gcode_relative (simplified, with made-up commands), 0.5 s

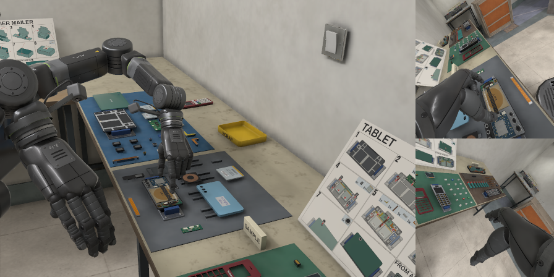R 431 -325 253, 0 0 -100, 88 -48 -1, 96, tips 15 -12 123, 21 106 124, 4 106 125, -13 107 122, -28 104 102. L 464 143 66, -15 -9 -99, -51 86 0, 56, tips 15 2 124, 15 -96 125, 6 -43 74, -10 -40 66, -22 -39 60. Base. Camera 675 -837 647, -10 90 -42, 99 11 2

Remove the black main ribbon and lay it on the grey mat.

T2 G91 G1 X-0.5 Y0.9 Z-22.4 A0.0 B0.0 C0.0 S56.4
